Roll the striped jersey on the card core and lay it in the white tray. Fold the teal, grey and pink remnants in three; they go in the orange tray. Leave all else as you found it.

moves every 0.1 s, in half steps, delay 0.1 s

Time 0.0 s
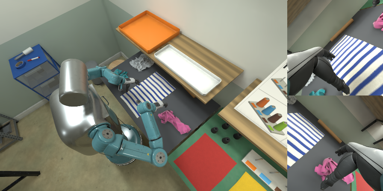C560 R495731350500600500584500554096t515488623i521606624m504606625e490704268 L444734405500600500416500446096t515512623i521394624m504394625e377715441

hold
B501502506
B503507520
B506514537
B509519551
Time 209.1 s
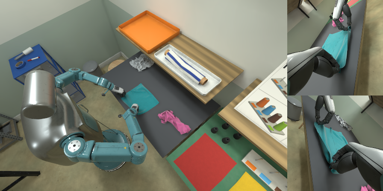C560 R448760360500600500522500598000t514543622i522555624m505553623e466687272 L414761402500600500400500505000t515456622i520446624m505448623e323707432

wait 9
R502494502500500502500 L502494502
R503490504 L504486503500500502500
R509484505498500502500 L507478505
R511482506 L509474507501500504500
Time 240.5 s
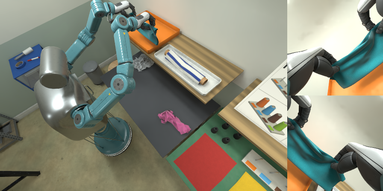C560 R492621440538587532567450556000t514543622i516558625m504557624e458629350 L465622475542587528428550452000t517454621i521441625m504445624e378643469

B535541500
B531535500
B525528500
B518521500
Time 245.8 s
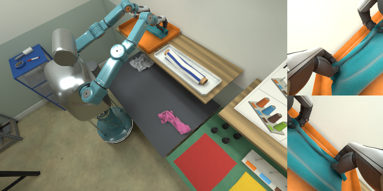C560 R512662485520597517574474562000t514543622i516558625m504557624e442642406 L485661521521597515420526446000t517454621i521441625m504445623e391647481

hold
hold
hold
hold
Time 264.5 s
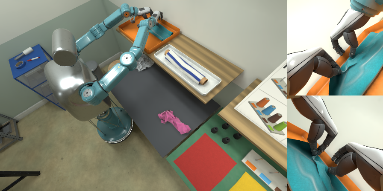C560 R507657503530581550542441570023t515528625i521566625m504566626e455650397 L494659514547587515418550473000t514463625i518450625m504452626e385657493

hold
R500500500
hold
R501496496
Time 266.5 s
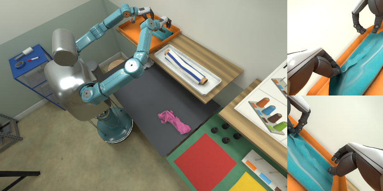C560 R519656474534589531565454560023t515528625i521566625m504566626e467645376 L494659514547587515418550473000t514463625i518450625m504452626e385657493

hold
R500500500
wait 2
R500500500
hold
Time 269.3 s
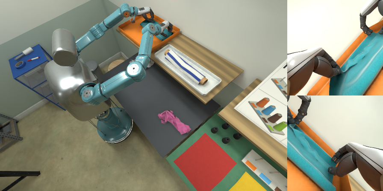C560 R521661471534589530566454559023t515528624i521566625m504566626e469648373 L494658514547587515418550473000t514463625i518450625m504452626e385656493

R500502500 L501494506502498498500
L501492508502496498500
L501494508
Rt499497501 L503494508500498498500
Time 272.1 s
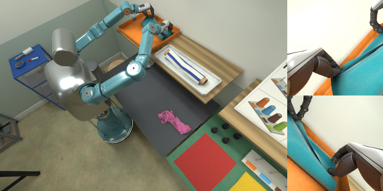C560 R521660471534589530566454559027t515524625i521566625m504566626e468647374 L495655519549585519420552470000t514463625i518450625m504452626e386653490

R498478502t500502500
R496480501500498500500t500503500
R494480503502498500500t500504500
R490480503502496500500
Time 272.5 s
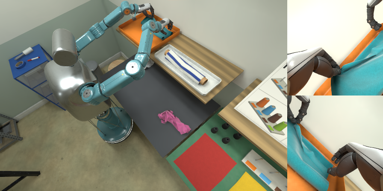C560 R520656472533589531566455560025t515526625i521566625m504566626e467645375 L495655519549585519420552470000t514463625i518450625m504452626e386653490

R486480502500496500500e496486497
R482484502500496500500e497484494
R479486503
R479490503500498500500
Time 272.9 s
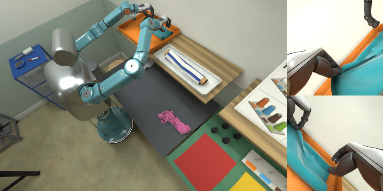C560 R517652472532589532564455562023t515528625i521566625m504566626e467643374 L495655519549585519420552470000t514463625i518450625m504452626e386653490

R481490504
R486494500500498500500
hold
hold
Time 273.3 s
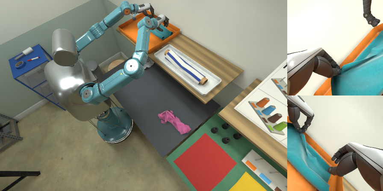C560 R514651472532589533563454563023t515528625i521566625m504566626e467642374 L495655519549585519420553470000t514463625i518450625m504452626e386653490

hold
R493500507t500499500i500501500m500501500
R488500515498498500500
R483500524498496500500
R480502532500496500500
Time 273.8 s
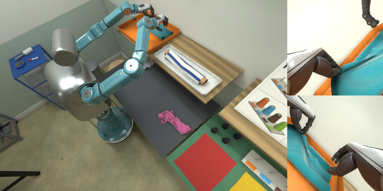C560 R512651474532589532563455564025t515527625i521567625m504567626e466642376 L495655519549585519420552470000t514463625i518450625m504452626e386653490

R475502537500494500500
R475502539
R472502541500494500500
R474504543500494498500
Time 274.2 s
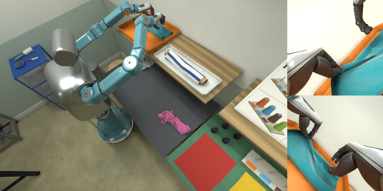C560 R507651482530589533561455566025t515527625i521567625m504567626e463642383 L495655519549585519420552470000t514463625i518450625m504452626e386653490

R474504543500494498500
R474504543500496500500
R477506547500496500500
R479510552500494500500
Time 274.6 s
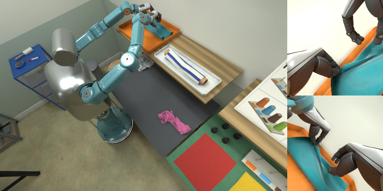C560 R501652491529589534558455568025t515527625i521567625m504567626e458642391 L495655519549585519420552470000t514463625i518450625m504452626e386653490

R483514550500494500500
R490516543500496500500
R500518532
R507522521500498498500
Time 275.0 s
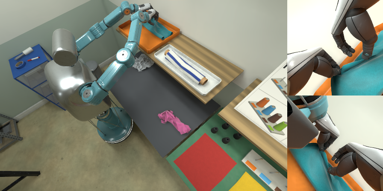C560 R498655501528590535555455570025t515527625i521567625m504567626e449644401 L495655519549585519420552470000t514463625i518450625m504452626e386653490

R511522512
R511518508
R505512505
hold
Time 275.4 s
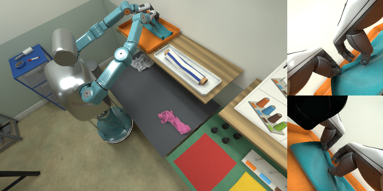C560 R500659504528589535554455571025t515527625i521567625m504567626e447647404 L495655519549585519420552470000t514463625i518450625m504452626e386653490

hold
hold
hold
R503502496
R507502495500502502500
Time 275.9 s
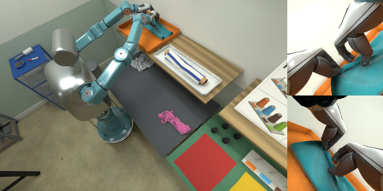C560 R500659504528589536554455571025t515527625i521567625m504567626e448647404 L495655519549585519420552470000t514463625i518450625m504452626e386653490

R509502491500504502500
R510502489500504500500
R512502485500506500500 L500500500
R514504486500506502500
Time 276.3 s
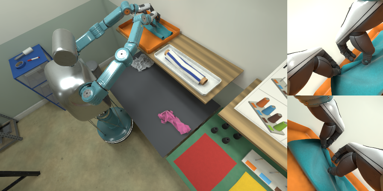C560 R502660502528589535556455569025t515527625i521567625m504567626e450647402 L495655519549585519420552470000t514463625i518450625m504452626e386653490

R514502486498506502500
R512502483498506502500
R512502483
R513502482500506500500e515492482
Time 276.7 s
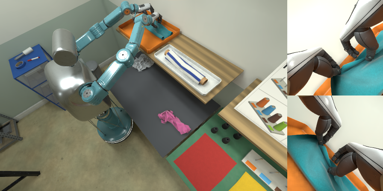C560 R505660498529590533560456567025t515527625i521567625m504567626e452647400 L495655519549585519420553470000t514463625i518450625m504452626e386653490

R512502483498506502500
R510500483500506502500
R510504485500504502500
R512502485498504500500
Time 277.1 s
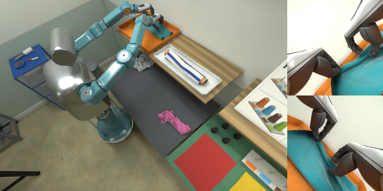C560 R507661495529590531563457565025t515527625i521567625m504567626e454646397 L495655519549585519421553470000t514463625i518450625m504452626e386652490

R508500487498504500500
R503498492
hold
hold
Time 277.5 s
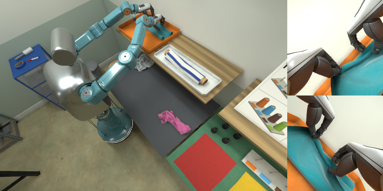C560 R509661493530591530564458564025t515527625i521567625m504567626e455646396 L495655519549585519420553470000t514463625i518450625m504452626e386652490

hold
hold
R503500496
R505500493500502500500
R510500489
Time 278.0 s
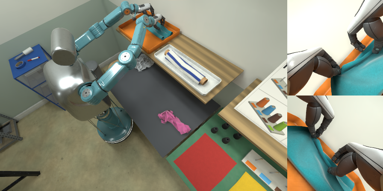C560 R509661492530591530564458564025t515527625i521567625m504567626e456646395 L495655519549585519420552470000t514463625i518450625m504452626e386652490

R510500485500504500500
R512500483
R514500484500504500500
R515500482500504500500
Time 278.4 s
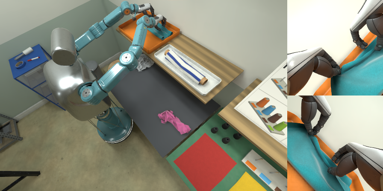C560 R512661489531591529566458562025t515527625i521567625m504567626e458646393 L495655519549585519420552470000t514463625i518450625m504452626e386652490

R513502482500504500500
R515500482500504500500
R515500482500504502500
R515500482500504502500
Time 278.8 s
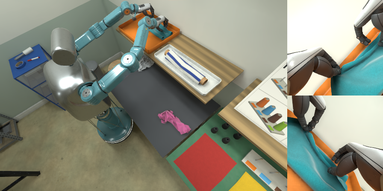C560 R515661485532591528568458560025t515527625i521567625m504567626e460646390 L495655519549585519420552470000t514463625i518450625m504452626e386652490

R515500482500504500500
R515500482500504500500
R515500480500504500500
R515500480
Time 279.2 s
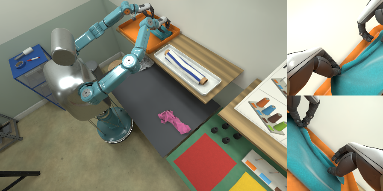C560 R518661481532591527570458558025t515527625i521567625m504567626e462646387 L495655519549585519420552470000t514463625i518450625m504452626e386652490

R515500480500504500500
R515500482
R514500484500504500500
R514500488
